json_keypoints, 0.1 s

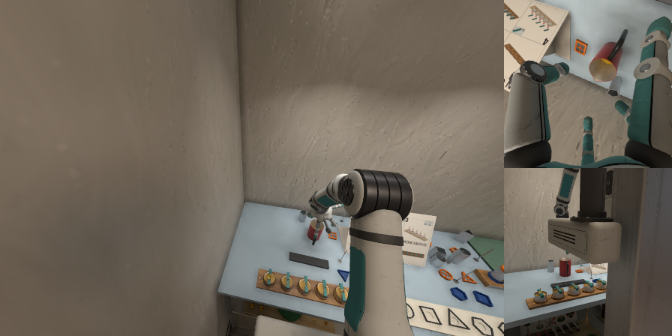R 683 -68 1081, 39 -32 -87, 65 76 1, 100, tips 0 -58 147, 109 -35 132, 34 47 147, -34 47 147, -112 -36 130. Base. Camera 29 204 1854, 79 16 -59, 19 -98 0
{"arm": {"points": [636.9, -30.1, 1184.8, 644.2, -113.7, 1080.1, 722.2, -22.4, 1081.6], "thumb": [0.0, -58.1, 146.6], "index": [109.5, -35.3, 132.4], "middle": [34.1, 47.0, 146.6], "ring": [-33.9, 47.1, 146.7], "little": [-112.2, -36.3, 129.7]}, "base": [0.0, 0.0, 0.000]}

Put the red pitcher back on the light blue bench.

{"arm": {"points": [631.2, -29.5, 1196.1, 638.0, -113.1, 1091.4, 716.2, -21.9, 1092.6], "thumb": [0.0, -58.7, 146.6], "index": [112.8, -36.1, 129.0], "middle": [34.2, 47.6, 146.6], "ring": [-34.6, 48.0, 146.6], "little": [-111.9, -36.0, 129.8]}}
